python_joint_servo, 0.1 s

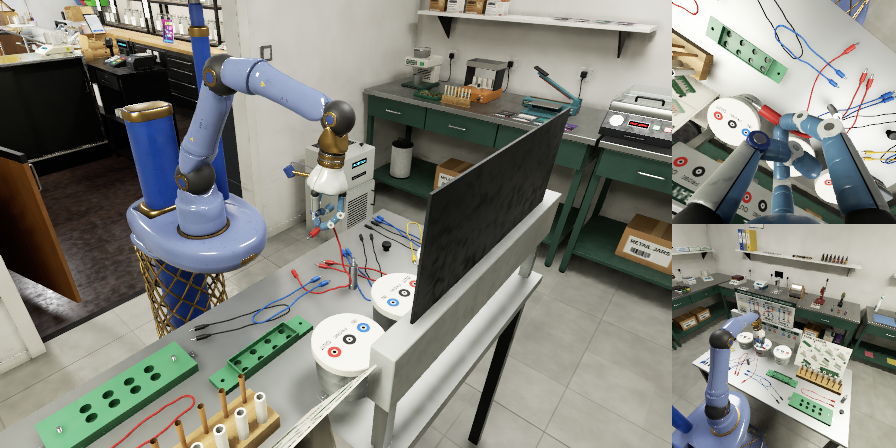R joints -14 21 -4 84 -8 79 -80, 519 45 285, -4 -18 -98, -4 98 -18, 12, tips 0 28 100, 7 -1 142, -7 0 142. Torso joints 580. Base. Camera 1102 -564 794, -57 64 -51, 75 67 2
arm.servo_j([-0.242, 0.370, -0.072, 1.466, -0.145, 1.377, -1.399])
arm.gripper.move(0.012)
arm.move_thumb(0.000, 0.028, 0.100)
arm.move_index(0.007, -0.001, 0.142)
arm.move_middle(-0.007, 0.000, 0.142)
torso.move(0.580)
base.move(0.000, 0.000, 0.000)

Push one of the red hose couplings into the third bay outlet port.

arm.servo_j([-0.228, 0.383, -0.040, 1.344, -0.216, 1.388, -1.620])
arm.gripper.move(0.014)
arm.move_thumb(0.000, 0.027, 0.100)
arm.move_index(-0.009, -0.001, 0.132)
arm.move_middle(0.008, -0.002, 0.133)
